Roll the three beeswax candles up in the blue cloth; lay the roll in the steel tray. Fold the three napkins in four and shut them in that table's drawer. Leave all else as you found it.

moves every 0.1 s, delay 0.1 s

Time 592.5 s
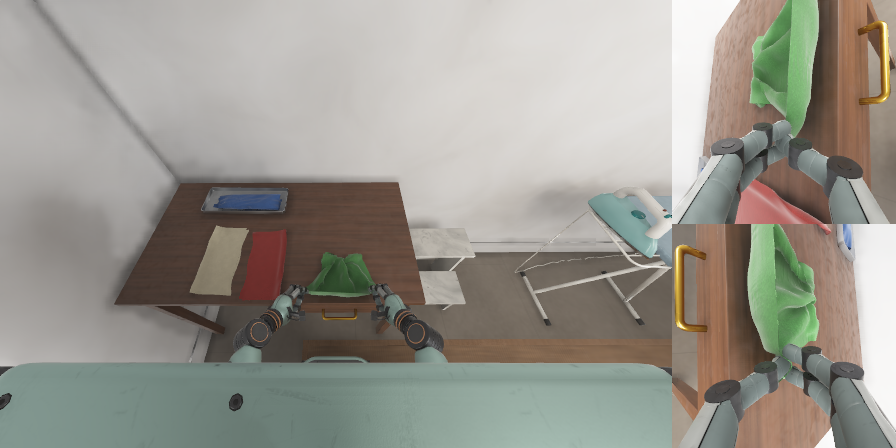C554 R532686315463563569501426568000t500497645i512507648m488507647e551621201 L470686315540562567500573432000t500501644i512498647m488496646e448621202 E500555

R500483509500498501500 L499483509
R499482509500499501500 L499482509500501499500
R499482508499499501500 L499483508499501499500t500497499i500506497
R499481508 L499483508499501499500t500496498i500507497m500504498
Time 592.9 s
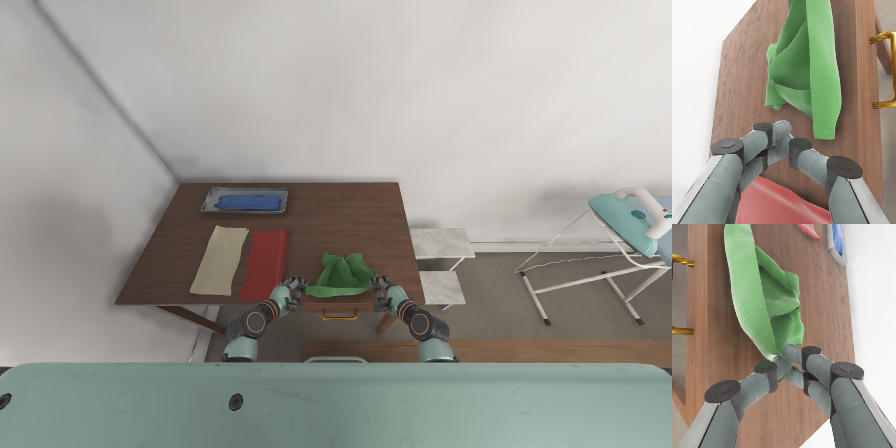C554 R532678318461563567501427568000t500497645i512507648m488507647e552622202 L470679318542562566500573431000t500501644i512498647m488496646e447622203 E500555

R499481508500499501500 L499481508t500495497i500508496m500505497
R499481507500499501500 L499480508500501499500t500505501i500497499m500499500
R499481507 L499481507t500505502
R499481507499499501500 L499481506499501499500t500501500i500501498m500502499
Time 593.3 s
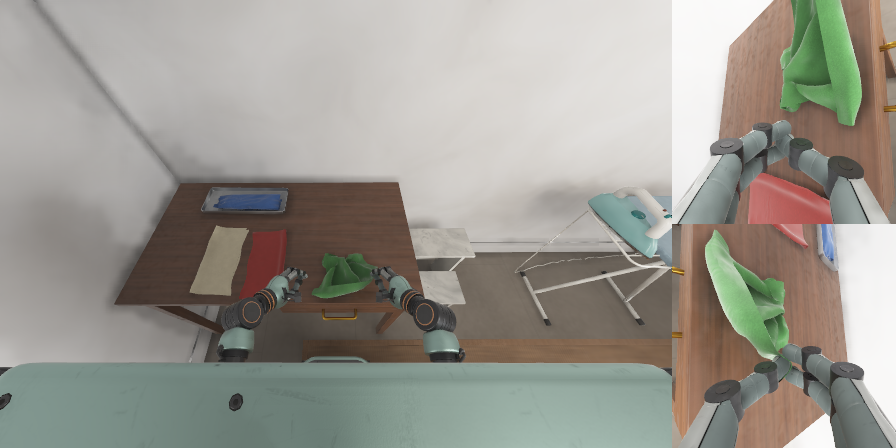C554 R532669322460563567500427569000t500497645i512507648m488507647e552623204 L470670322543562565500572431000t500502644i512497646m488495646e447623205 E500555

R499481506 L499481506499501499500t500499500
R499481505500499501500 L499481506500501499500t500501501i500501500m500501500
R499480504500499501500 L498481505500501499500t500502501
R499479504499499500500 L498481504499501499500t500503501i500500499
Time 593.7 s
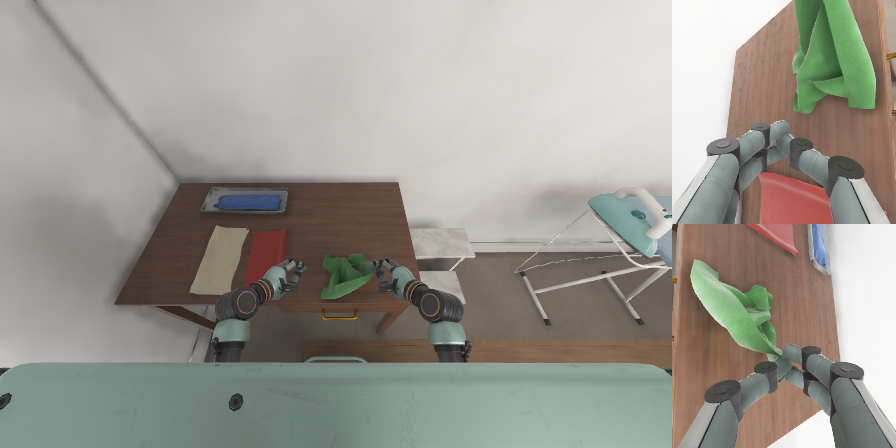C554 R532660324458563565501428569000t500497645i512507648m488507647e554624206 L470661324545562564500572430000t500501644i512497647m488495646e446624208 E500555

R499480503 L499480503t500503501i500499500m500500499
R499478503499500501500 L499478503499501499500i500499500
R499477503498499501500 L499478503498501499500m500501500
R499476503 L498477503498500499500t500502500m500501500
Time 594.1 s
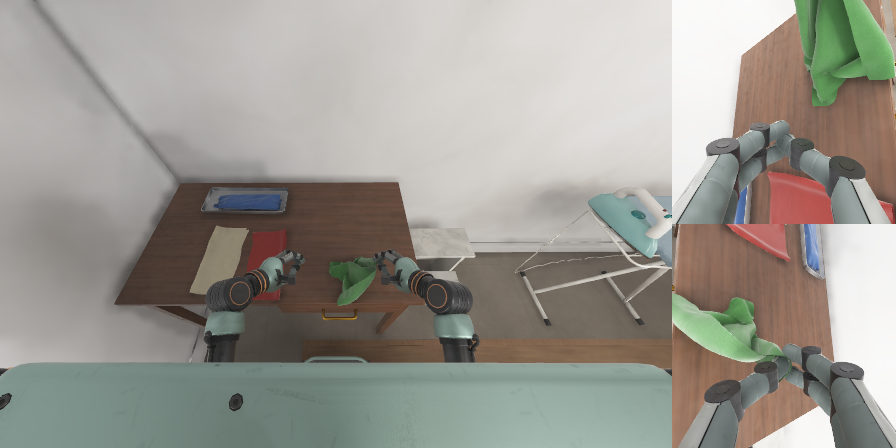C554 R532649326457564563500430571000t500497645i512507648m488507647e555626210 L470649326547564562499570428000t500502643i512497646m488495646e446626211 E500555

R498477503499500501500 L499477503499500499500
R498477503498500501500 L499477502499501499500t500503501
R498478502 L498478502498501499500t500503501
R498478502499499500500 L498478502i500499500
